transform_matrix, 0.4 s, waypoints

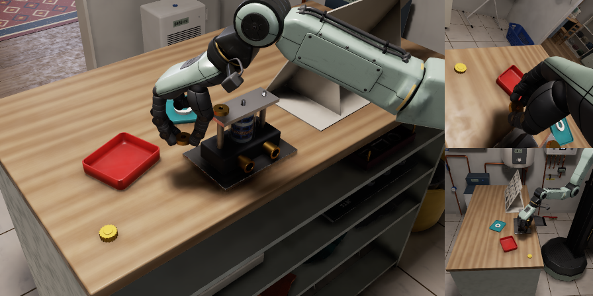R 646 176 127, 0 0 -100, 96 28 0, 19, tips 19 37 148, 31 73 150, 8 76 150, -13 52 67. Camera 208 685 628, 45 -64 -62, -81 -58 2
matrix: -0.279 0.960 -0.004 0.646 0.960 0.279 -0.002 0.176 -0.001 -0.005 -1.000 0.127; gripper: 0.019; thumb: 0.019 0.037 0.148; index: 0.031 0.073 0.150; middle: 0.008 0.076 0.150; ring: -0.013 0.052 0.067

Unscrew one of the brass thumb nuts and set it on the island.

matrix: 0.011 1.000 -0.005 0.648 1.000 -0.011 -0.004 0.186 -0.004 -0.005 -1.000 0.054; gripper: 0.004; thumb: 0.022 0.058 0.141; index: 0.029 0.062 0.146; middle: 0.008 0.065 0.146
